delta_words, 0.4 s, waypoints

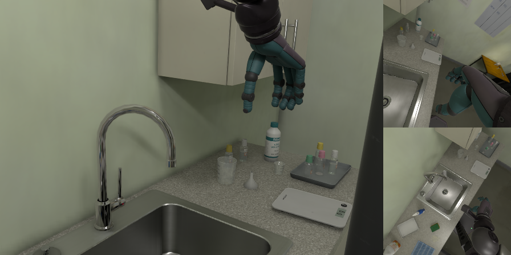R 139 140 653, -7 100 5, 77 2 64, 71, tips 15 4 125, 21 89 126, 4 91 125, -12 92 122, -27 92 108. Camera 1477, 1 28 96, 100 -4 0

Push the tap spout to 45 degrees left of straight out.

R left 51 down 47 away 90 tipaway 9 ccw 13 tipleft 12 close 24t501522498i500488500m500491499r500494500l500496502
